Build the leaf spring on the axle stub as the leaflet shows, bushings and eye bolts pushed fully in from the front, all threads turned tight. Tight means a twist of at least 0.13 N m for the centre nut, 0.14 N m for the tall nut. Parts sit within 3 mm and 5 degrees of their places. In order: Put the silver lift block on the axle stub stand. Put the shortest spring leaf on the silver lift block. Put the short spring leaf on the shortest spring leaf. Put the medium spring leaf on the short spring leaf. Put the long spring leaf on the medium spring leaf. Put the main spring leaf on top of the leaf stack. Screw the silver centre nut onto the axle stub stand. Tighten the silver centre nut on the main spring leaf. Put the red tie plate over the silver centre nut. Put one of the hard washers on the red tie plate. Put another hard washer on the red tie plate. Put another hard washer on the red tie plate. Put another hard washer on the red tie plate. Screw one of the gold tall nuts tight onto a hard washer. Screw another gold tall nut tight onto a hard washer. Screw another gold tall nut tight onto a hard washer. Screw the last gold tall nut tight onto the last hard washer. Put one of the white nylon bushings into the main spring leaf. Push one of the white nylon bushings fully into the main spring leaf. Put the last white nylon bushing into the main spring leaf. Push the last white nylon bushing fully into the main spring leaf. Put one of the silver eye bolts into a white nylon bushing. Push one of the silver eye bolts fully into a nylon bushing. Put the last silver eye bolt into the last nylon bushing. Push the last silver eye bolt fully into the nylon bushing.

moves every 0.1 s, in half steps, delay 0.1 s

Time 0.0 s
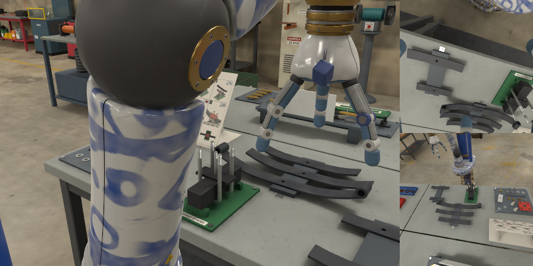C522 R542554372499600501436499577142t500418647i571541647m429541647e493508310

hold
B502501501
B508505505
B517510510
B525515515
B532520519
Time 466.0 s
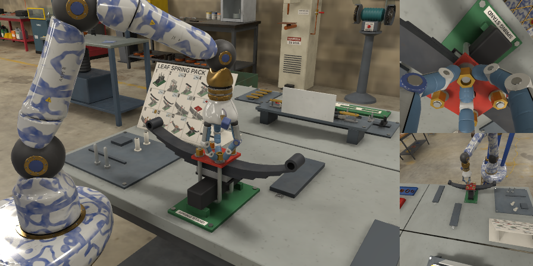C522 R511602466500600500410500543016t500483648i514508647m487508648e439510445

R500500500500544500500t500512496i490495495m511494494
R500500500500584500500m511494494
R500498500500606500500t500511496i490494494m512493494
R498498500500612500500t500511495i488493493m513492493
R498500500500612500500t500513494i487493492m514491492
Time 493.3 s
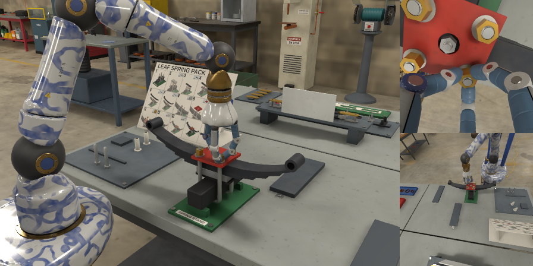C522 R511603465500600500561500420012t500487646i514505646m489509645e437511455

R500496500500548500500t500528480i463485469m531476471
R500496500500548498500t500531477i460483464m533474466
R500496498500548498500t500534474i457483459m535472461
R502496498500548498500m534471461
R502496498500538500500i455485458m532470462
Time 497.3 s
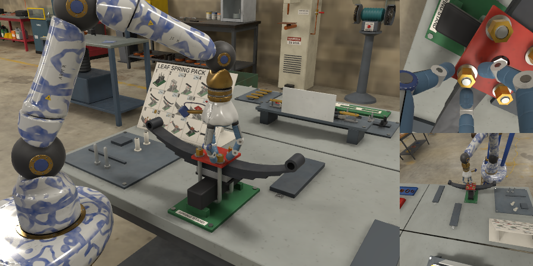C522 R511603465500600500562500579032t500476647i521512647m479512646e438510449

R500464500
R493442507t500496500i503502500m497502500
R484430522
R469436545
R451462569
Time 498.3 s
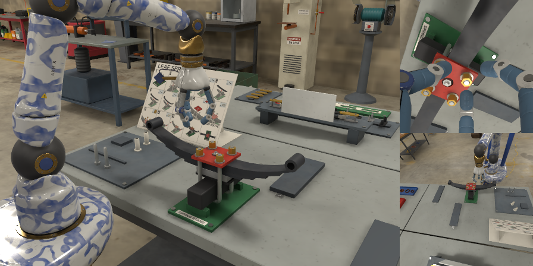C522 R493587491501600499562500578040t500472647i524514647m476514646e427507449

R432500592
R434500592
R434500592
R434500592
R434502592
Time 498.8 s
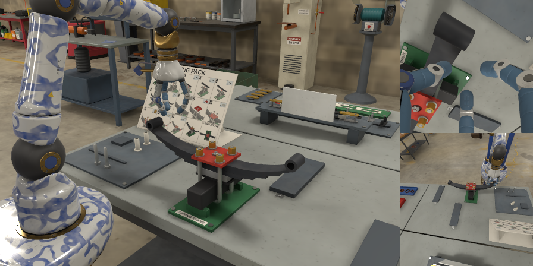C522 R475587515500600499562501578040t500472647i524514647m476514646e425508454

R434502592
R434500592
R434502592
R434508592
R435520588
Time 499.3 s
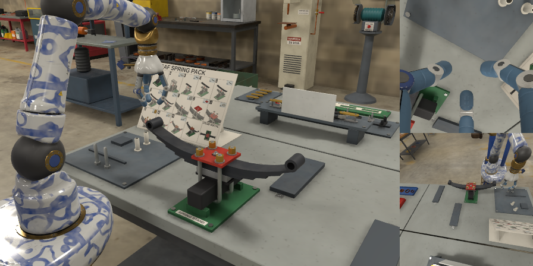C522 R458587539500600499562501578040t500472647i524514647m476514646e425511466

R437534584
R444554577
R455574564
R467590547
R479600532
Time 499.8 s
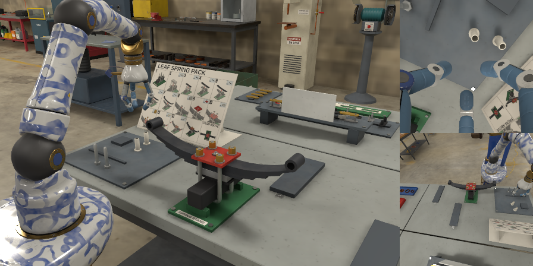C522 R443601559500600499562501578040t500472647i524514647m476514646e426519482

R488596517
R495580506
R500552500
hold
hold
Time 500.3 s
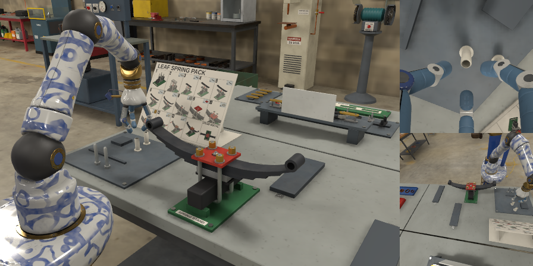C522 R440620562500600499562501578040t500472647i524514647m476514646e427526490

hold
hold
R500522500
R500540498
R500544500
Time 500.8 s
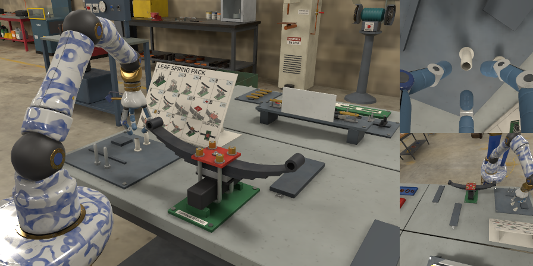C522 R441623562500600500562500578040t500472647i524514647m476514646e427526491

R500534500
R498530498
R500526498
R500516500
hold
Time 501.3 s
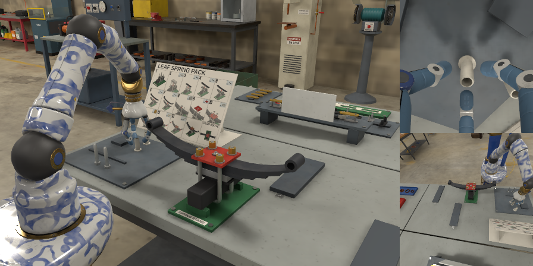C522 R441632562500600500562501578040t500472647i524514647m476514646e428529494

hold
Rt500504500i498499500m502499500
Rt500506500i496498500m504497500
Rt500506500i496498500
Rt500506500i496498500m504497500
Rt500506500i496498500m504498500
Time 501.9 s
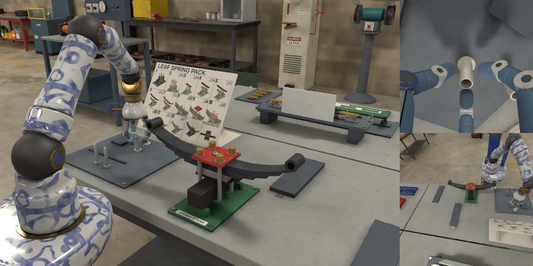C522 R440632562500600500562500578032t500477647i521512647m479512647e428529494

Rt500506500i496497500m504498500
Rt500506500i496497500m504498500
Rt500506500i496497500m504498500
Rt500506500i495498500m504498500
Rt500506500i495498500m504497500
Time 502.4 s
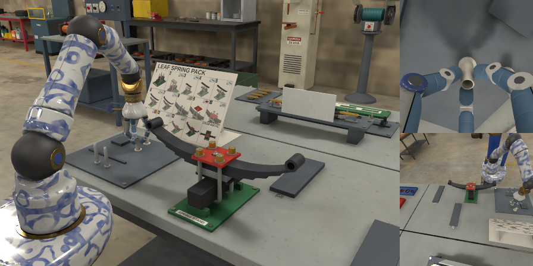C522 R440632562500600500562500578017t500486647i516509647m484509647e428529494

Rt500502499i498499499m501499499
Rt500504497i495496497m506497497
Rt500506496i493495495m508496495
Rm508496496
hold
